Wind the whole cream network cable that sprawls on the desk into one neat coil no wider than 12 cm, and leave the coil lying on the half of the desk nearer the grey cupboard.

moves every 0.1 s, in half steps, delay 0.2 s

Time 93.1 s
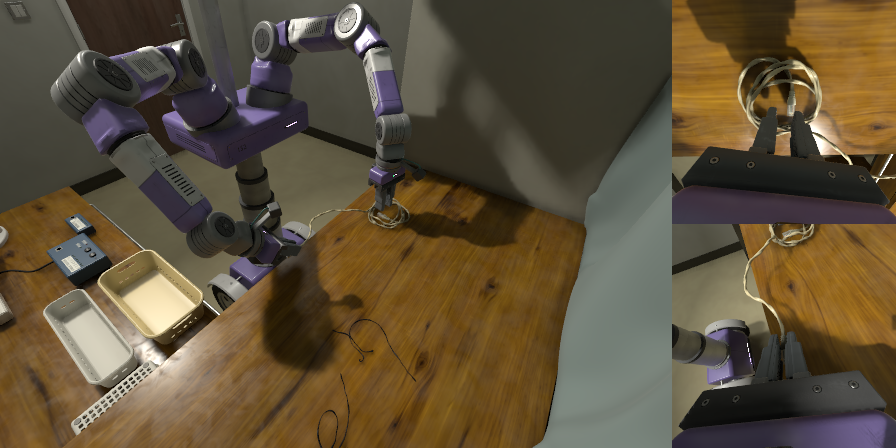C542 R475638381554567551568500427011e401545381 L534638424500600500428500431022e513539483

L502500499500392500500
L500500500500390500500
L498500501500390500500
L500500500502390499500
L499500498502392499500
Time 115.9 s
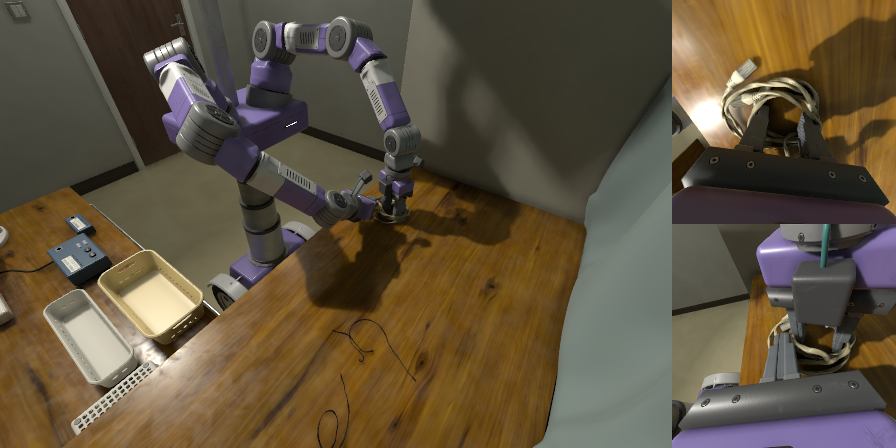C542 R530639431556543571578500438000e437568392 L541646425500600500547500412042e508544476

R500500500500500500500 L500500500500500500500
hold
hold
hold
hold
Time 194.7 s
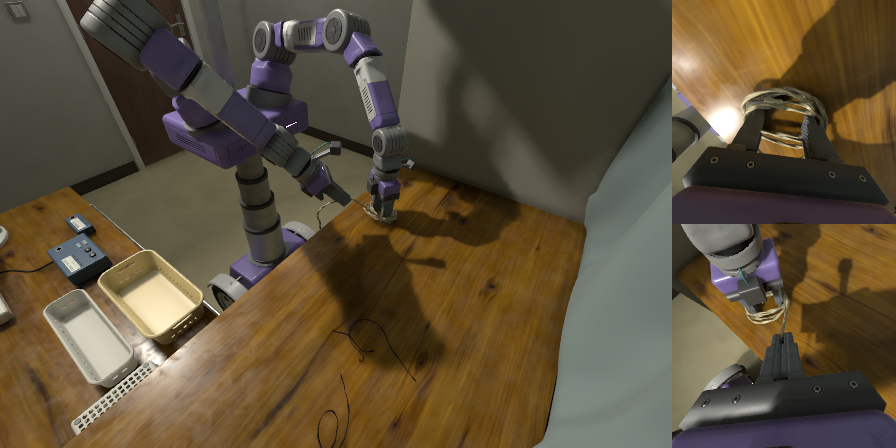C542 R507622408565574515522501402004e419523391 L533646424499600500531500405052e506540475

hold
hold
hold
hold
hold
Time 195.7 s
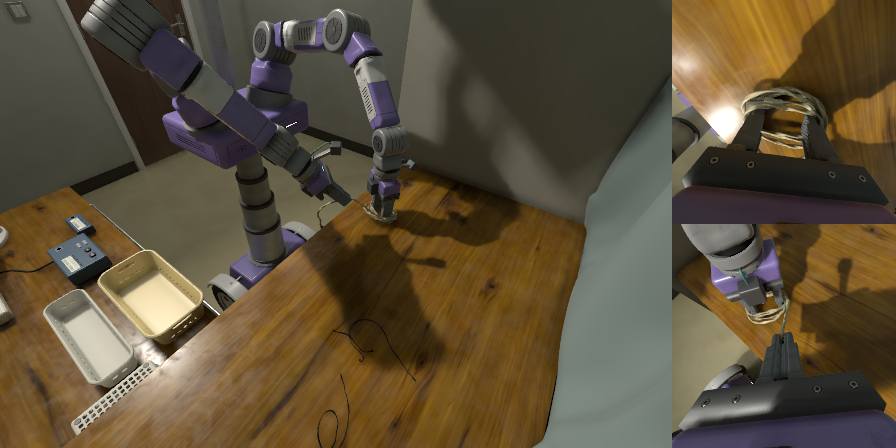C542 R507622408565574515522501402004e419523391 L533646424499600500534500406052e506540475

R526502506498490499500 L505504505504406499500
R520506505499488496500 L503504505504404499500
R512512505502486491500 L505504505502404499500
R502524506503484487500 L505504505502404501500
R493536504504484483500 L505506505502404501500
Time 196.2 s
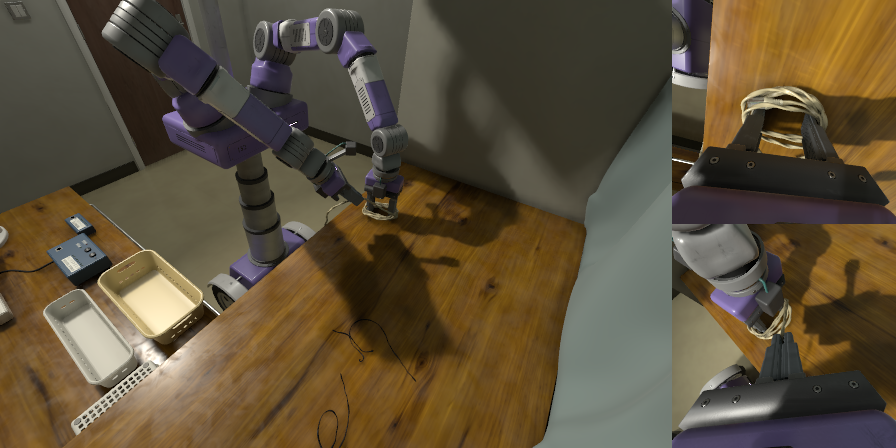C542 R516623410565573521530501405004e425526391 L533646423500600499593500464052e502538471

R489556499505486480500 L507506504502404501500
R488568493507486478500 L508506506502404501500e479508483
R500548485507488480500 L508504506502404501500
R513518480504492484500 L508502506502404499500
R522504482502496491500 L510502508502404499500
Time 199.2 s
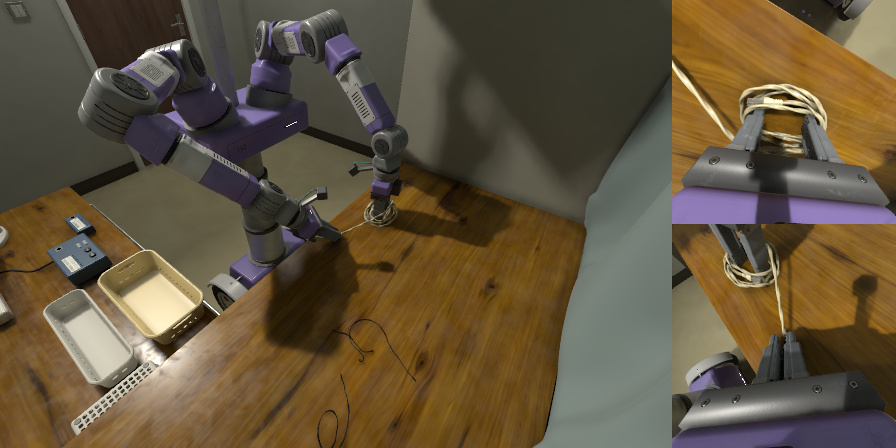C542 R499644398566570528539500408009e407551381 L533647424500600500538500593052e492540464

hold
hold
hold
R486502485499502504500 L507500502
R473504476498504507500
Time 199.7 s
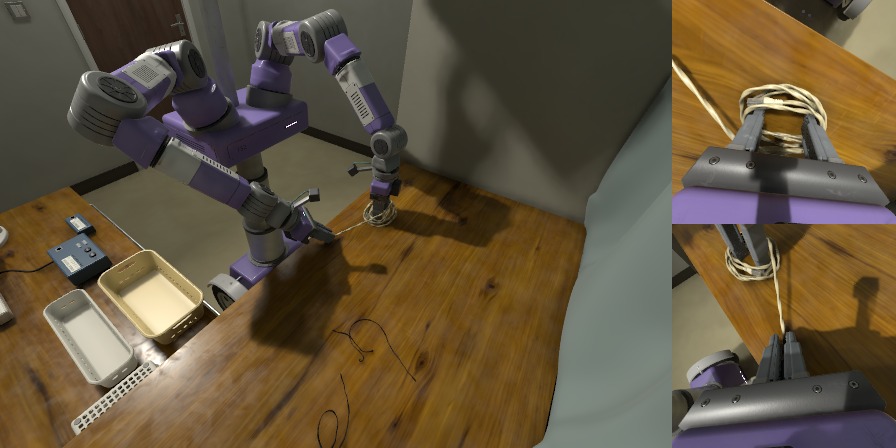C542 R496644397566570528539500408009e402552381 L533647424500600500538500592052e492539464

R467504469496506507500
R468502473496506509500
R484500488
R497500497499500502500
hold
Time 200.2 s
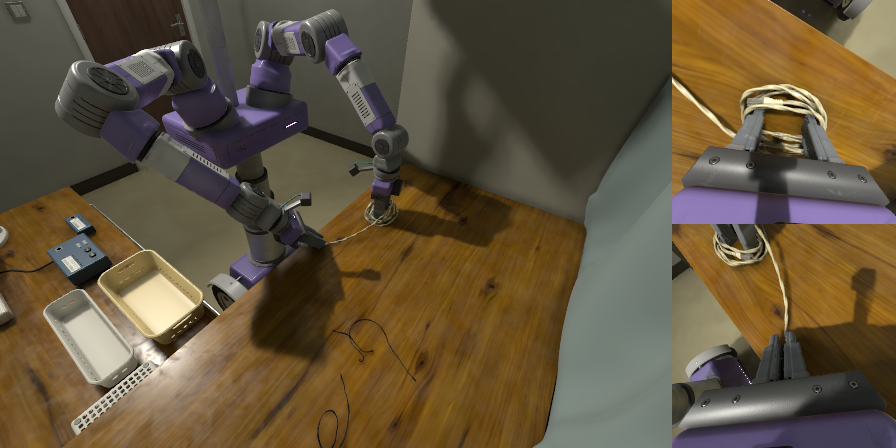C542 R490644392563574524536500407009e399549381 L533647424500600500538500593052e492540464

hold
hold
hold
R500502500499504502509
R499502498499508504500
R495502497499510504500
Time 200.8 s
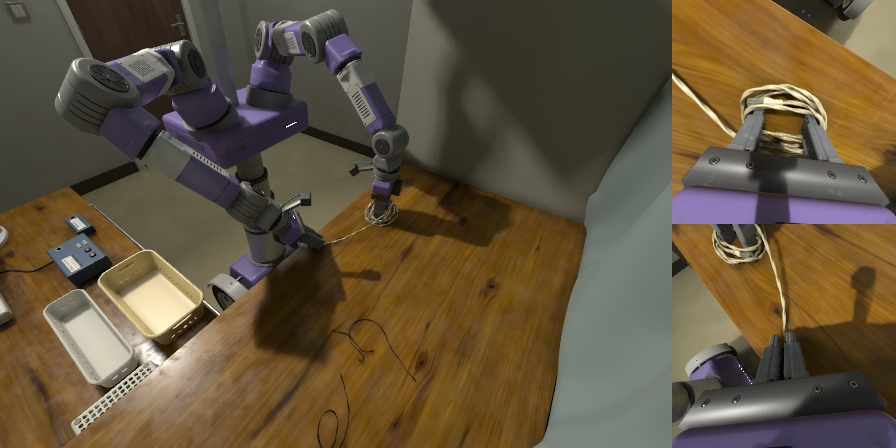C542 R490644392563574524536500407009e400548381 L533647424500600500537500593052e492540464

R491502498499508504500
R480502495499504502500
R473502492
R480502493
hold
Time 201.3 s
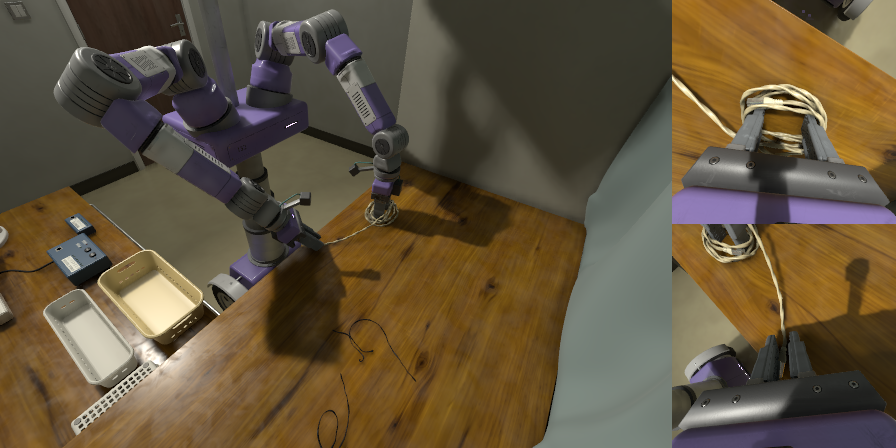C542 R489644391562576519530500405018e401544382 L533647424500600500537500593052e492540464

R495504497499500502482
hold
hold
R497504497500500500500
hold
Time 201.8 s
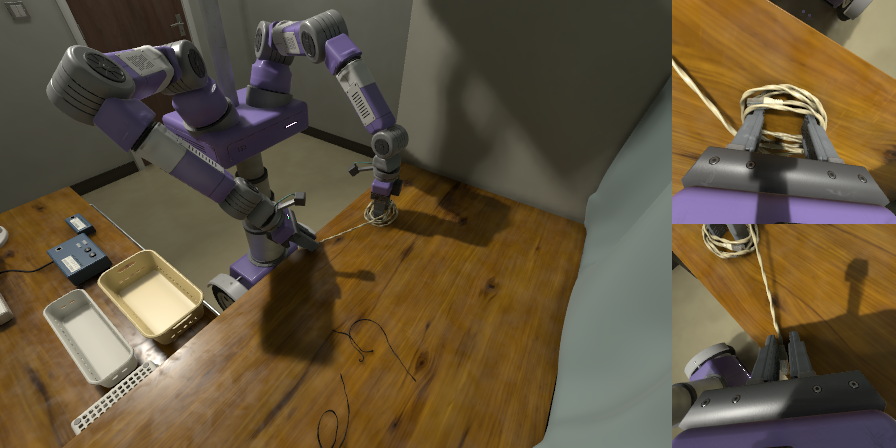C542 R486644391562576519529500404018e399543382 L533647424500600500538500593052e492540464

hold
hold
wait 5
R513494495499492498500 L504500501500458500500
R529484492500482494500 L504500501500418500500
R536480497502476493500 L504500501500404500500
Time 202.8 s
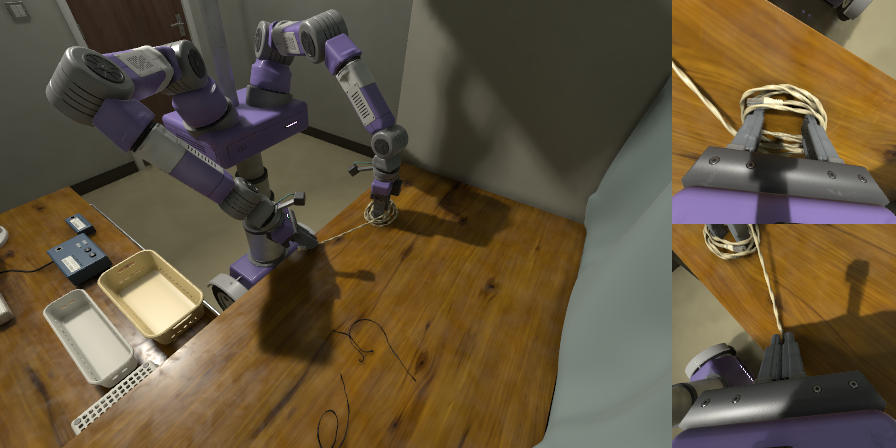C542 R486644391562576520530500405006e399544381 L533647424500600500535500594052e492540464

R536480503502476493500 L505500503500402500500
R537484507502484493500 L505500503502400499500
R535490507502490493500 L503500503502400499500
R533494508505494495500 L505500503499400498500
R534494512505494495500e510526499 L505500503499402498500
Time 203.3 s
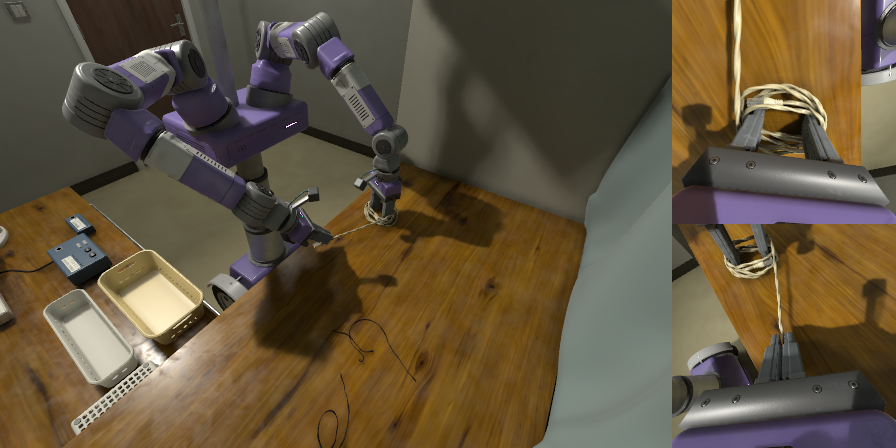C542 R496639391563571532546499411006e401549381 L533647424499600500450499587052e488541461

R531494517502494493500e510526499 L505500503502402499500
R527496518502494493500 L505500503500400500500
R522498521504494493500 L502500501500400500500
R518500522504496493500 L505500503502400499500e481516490
R510500524503496495500 L505500503502402499500
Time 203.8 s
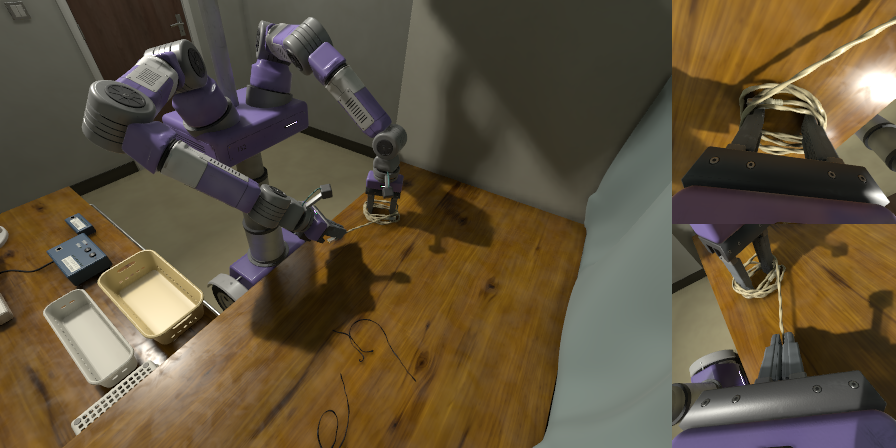C542 R504638396565566539551500414006e405556381 L533647424500600500401500515052e483544458

R506498523503494495500 L503500503500408500500
R502498514 L505500505499440498500
hold
hold
hold
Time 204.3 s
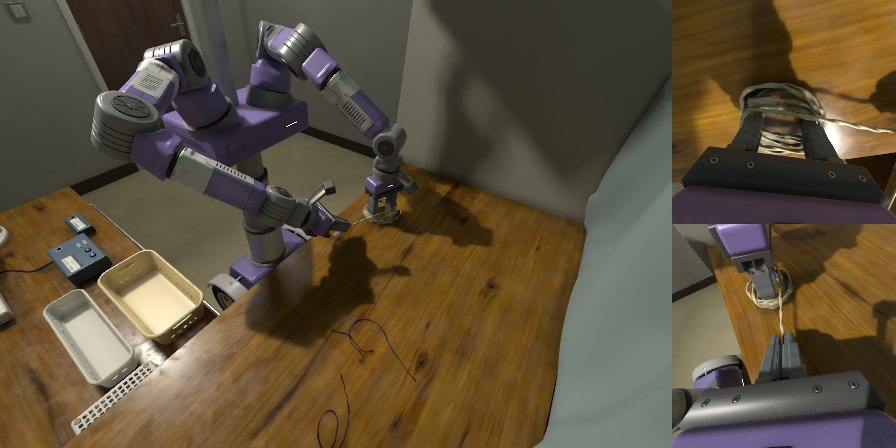C542 R507638402566561543554500416006e406560381 L533647424500600500415500448052e479547456

R504500501 L505500503500498500490
R509500504 L505500503500498500490
R512500507 L503500503500498500490
R512500507
R512500507 L500500500500500500490
R510500506 L500500500500508500490
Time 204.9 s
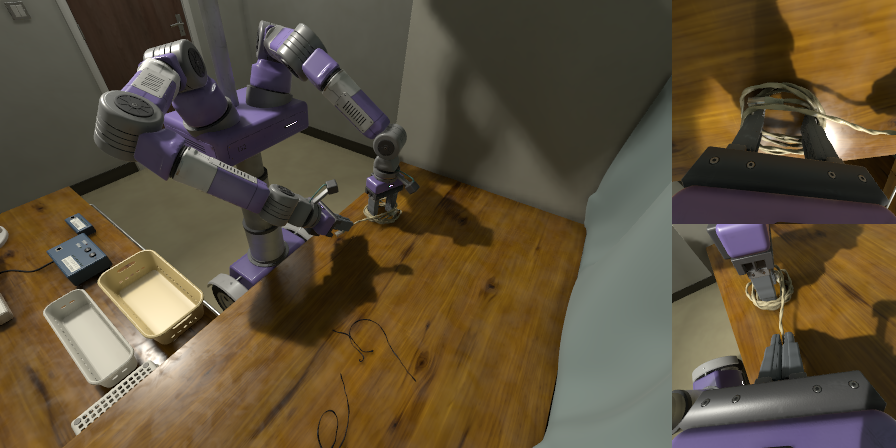C542 R509638403566562543554500416006e407560381 L533647424500600500415500447045e479547456

L500500500500544500490
L500500500500582500490
L500500500500600500500e512490507
L500500500500604500475
L500500500500606500500
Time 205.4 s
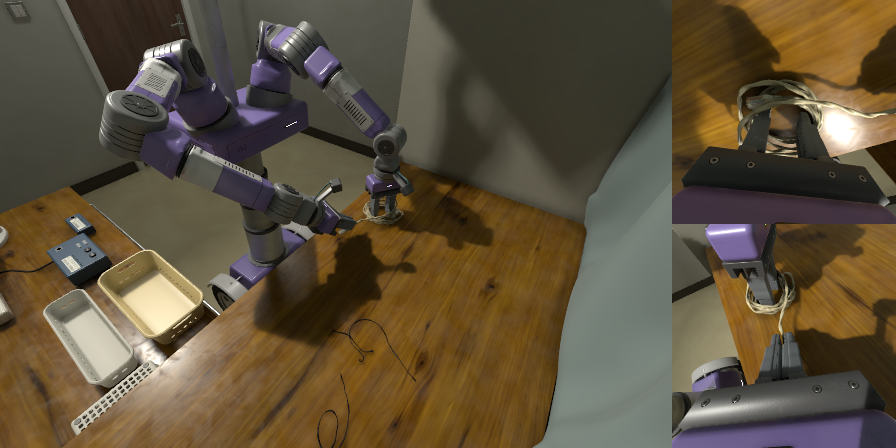C542 R511638404566562543554500416006e409560381 L533647424500600500403500476032e481545457

L500500500500606500500
L500500500500604500500
L500500500500604500500
L500500500501604502500e517494510
L500500500501604502500
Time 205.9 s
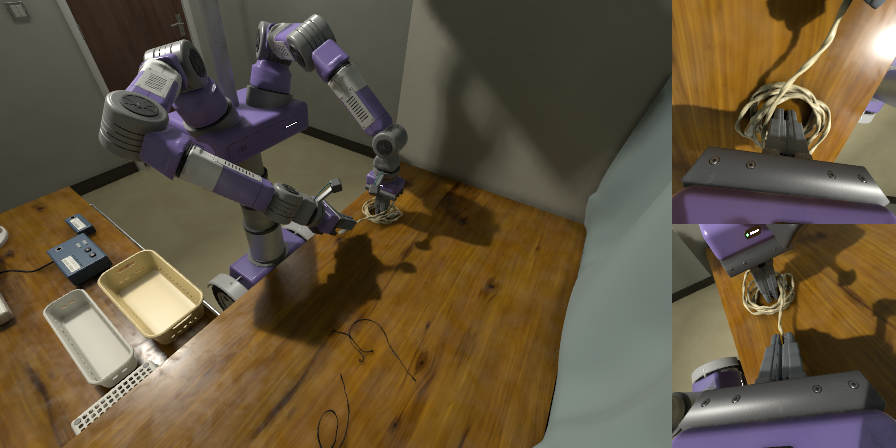C542 R511638404566562543554500416006e409560381 L533647424500600500426500567004e486542459

L500500500500606500500
L500500500500606500500
L500500500500604500500
L499500498500604500540
L500500500500604500540
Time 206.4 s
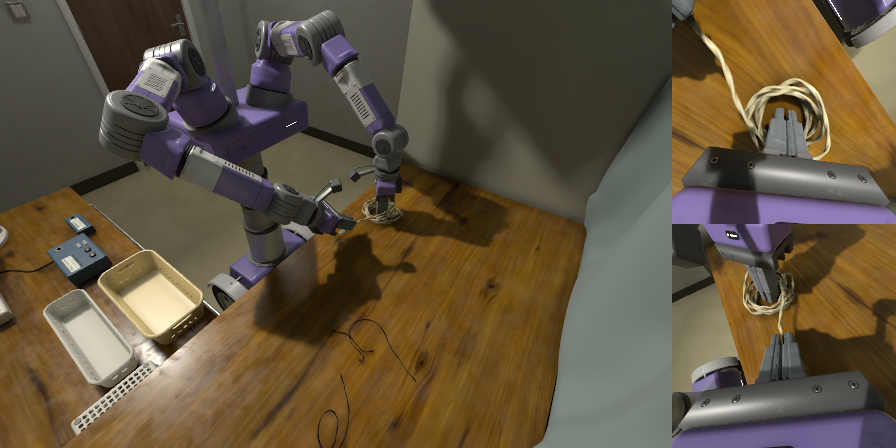C542 R510638404566562543554500416006e409560381 L533647424500600500515500599004e491540463

L500500500500598500540
L500500500500560500540
L500500500500522500540
R495500497 L500500500500504500537
R490500492
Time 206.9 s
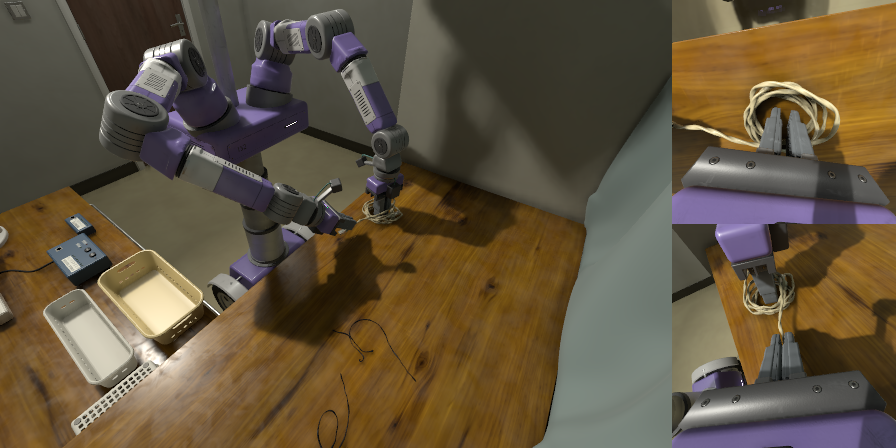C542 R511638404566562543554500416006e409560381 L533647424500600500584500554020e496539466

R487500491
R488500493
R493500496
hold
R498500499
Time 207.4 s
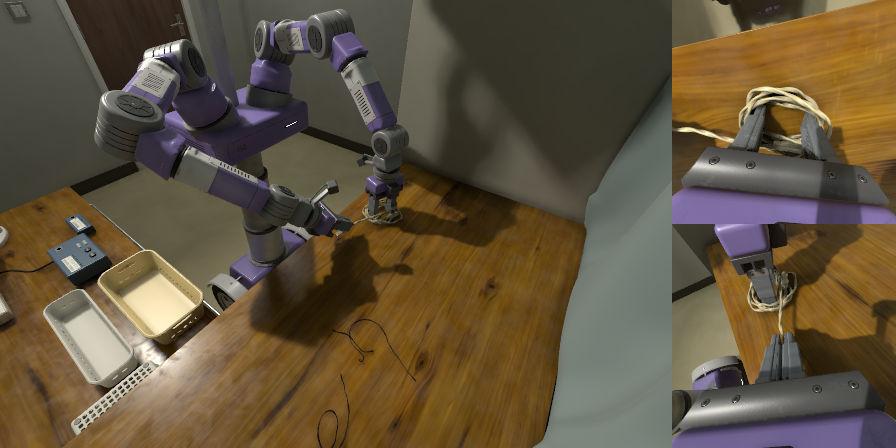C542 R508638402566562543554500416006e407560381 L533647424500600500585500553051e496539466

hold
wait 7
R513500493501498498500 L502500501500458500500
R528500487505496495500 L502500501500418500500
R536500487504494493500 L502502499500402500500
R537500490503494495500 L500500500500400500500
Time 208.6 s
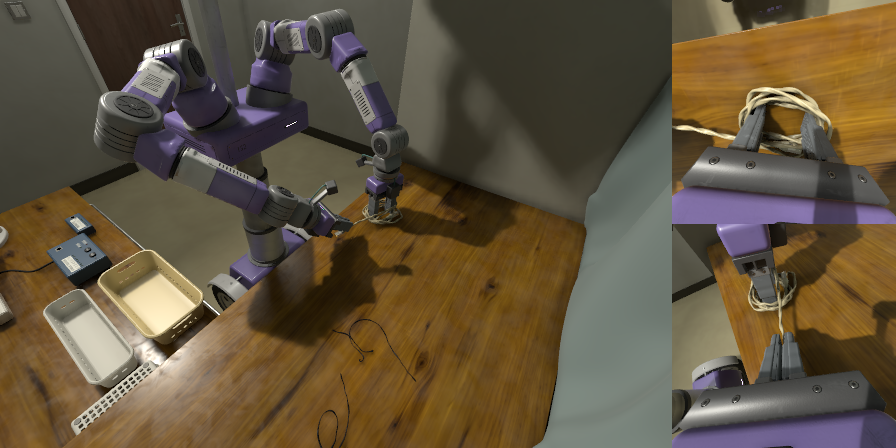C542 R509638402566561543555500416006e407561381 L533647424500600500578500562051e495539466

R539498498503494495500 L501500502500400500500
R538500503503494495500 L502502501500400500500e475510484
R537500509503494495500 L502502501500400500500
R536498511501494498500 L502500501500400500500
R533498516501494498500 L503500503500400500500
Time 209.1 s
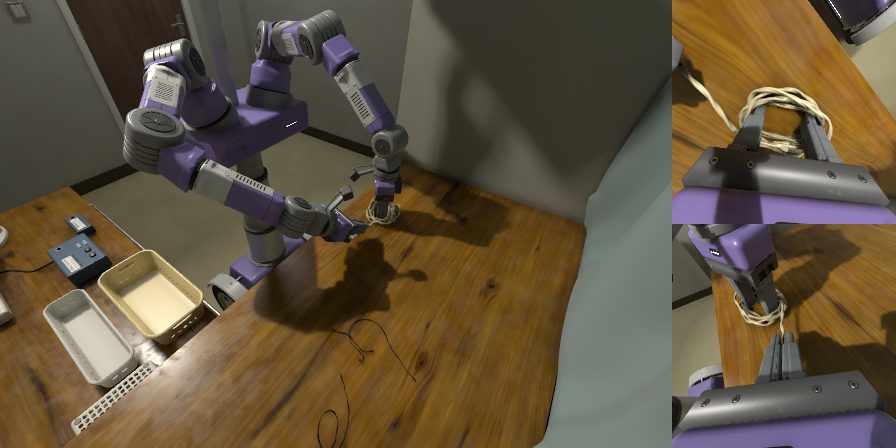C542 R519638400567555549559500420006e415569383 L533647424500600500499500600051e490540462

R532500519501494498500 L502500501500398500500
R530500521500494500500 L502502501502398499500
R528498522500494500500 L502502501502400499500
R525498526500494500500e521508511 L503502503500400500500
R520498528500494500500 L501500504500400500500
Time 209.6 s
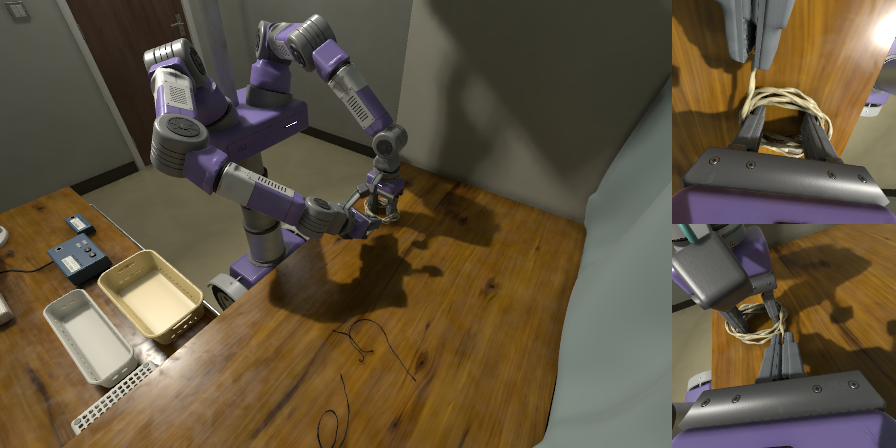C542 R528637404566553554563500423006e425572387 L533647424500600500426500567051e485543459

R514498529500494500500 L501500504500398500500
R509500529498494501500 L503502503500406500500
R505502517 L503502503502440499500
L503502503502476499500
R498500499
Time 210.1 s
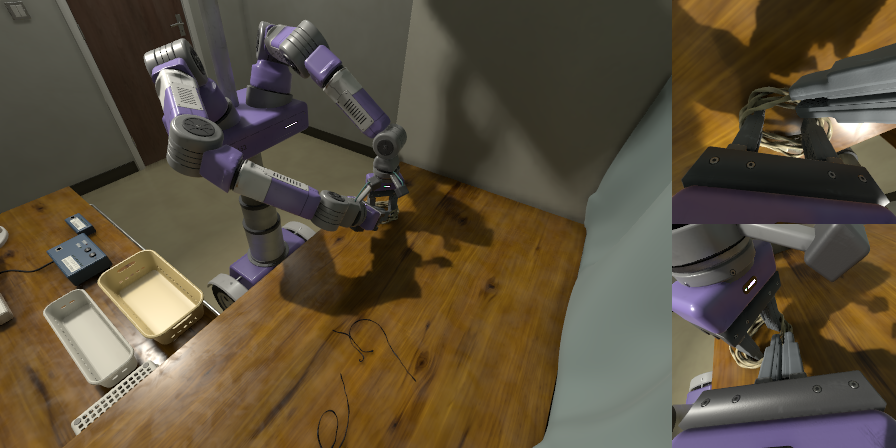C542 R534637413563552558568500426006e430573389 L533647424500600500403500476051e481545457

hold
R498500499 L503502503500498500490
R500500500 L503500503500498500490
R502500501 L503500503500498500490
R505500503 L503502503500498500490
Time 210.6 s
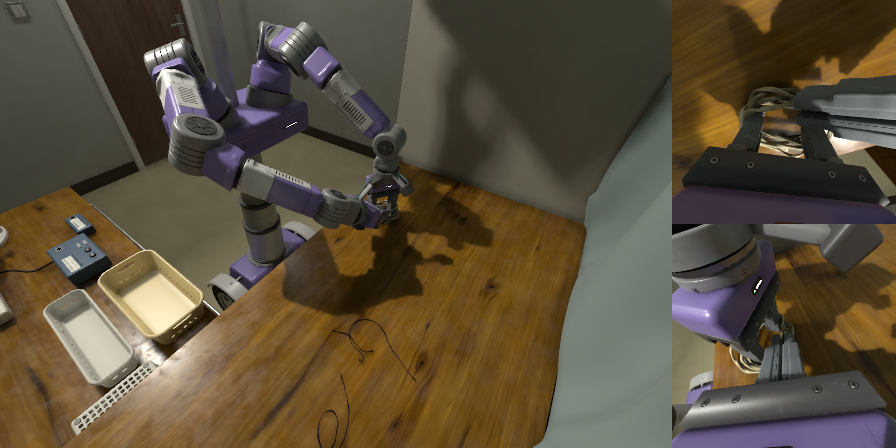C542 R534637414562553558568499427006e431573389 L533647424500600500406500466051e480546456

R508498506 L500502500500500500490
R506500507 L500500500500500500490
L499494498500500500490
L500462500500500500474e489480497
L501428504
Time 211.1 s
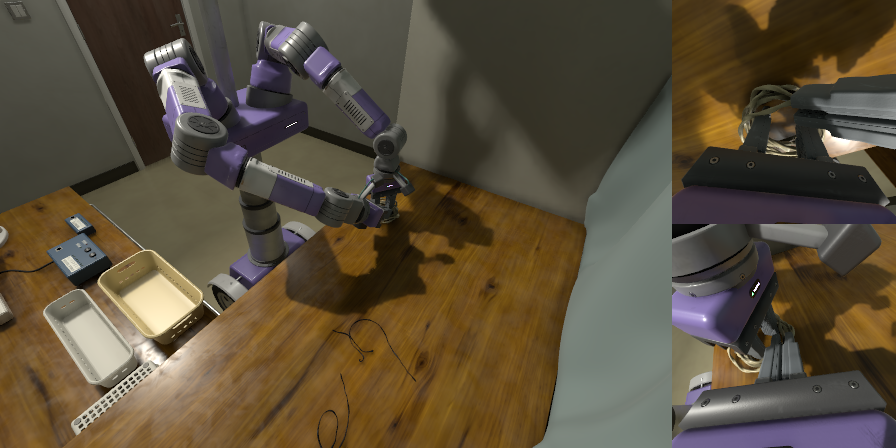C542 R535637414562553557568499427006e432573390 L533647424500600500406500465031e480546456

L504410514
L507414525501500502540
L510422539501500502540
L509430549498500501540
L507442550489500497540
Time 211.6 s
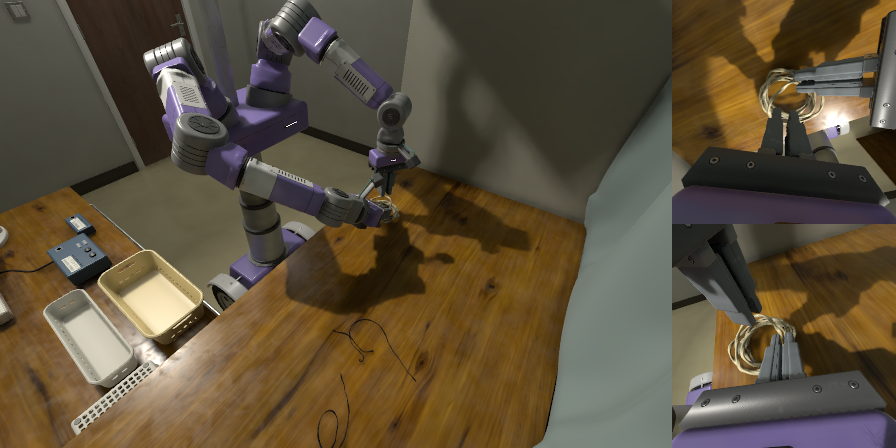C542 R535637415562553558568500427006e432573390 L535627428500600500406500465010e477533458

L504452547477500491540
L503464543470500489533
L500468539466500490500
L500470539466500490500
L500470539466500490500e542430597
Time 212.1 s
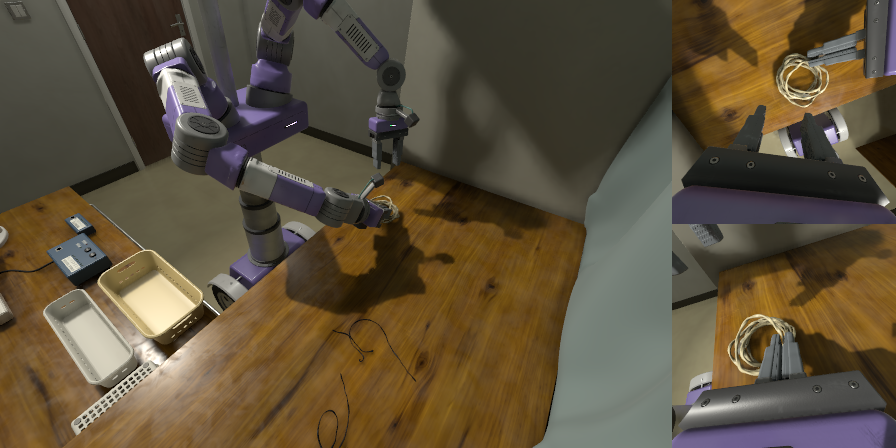C542 R535637415562553558568499427006e432573390 L536614440506598481406499465057e476512469

L500470539466502488500e552440613
L498468540466502488500
R500500500 L498466542466500490500
L500468539468500490500
L502480522480502493500
